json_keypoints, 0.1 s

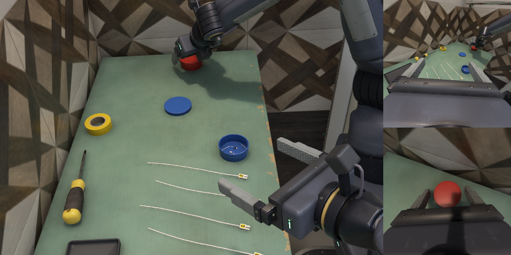R 520 -420 882, 34 -57 -74, -86 -51 0, 88. L 354 164 1052, 70 -69 -18, -70 -71 -2, 110. Camera 375 583 1493, 12 -75 -66, -99 -9 -8
{"right": {"points": [478.4, -351.1, 971.3, 565.7, -392.4, 882.1, 473.4, -447.8, 882.3]}, "left": {"points": [269.5, 247.1, 1074.1, 308.1, 118.2, 1051.2, 399.4, 210.7, 1053.2]}}

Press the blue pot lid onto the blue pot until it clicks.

{"right": {"points": [478.8, -351.2, 977.5, 566.1, -392.4, 888.3, 473.8, -447.8, 888.4]}, "left": {"points": [269.5, 247.0, 1073.7, 308.1, 118.1, 1050.8, 399.4, 210.6, 1053.0]}}
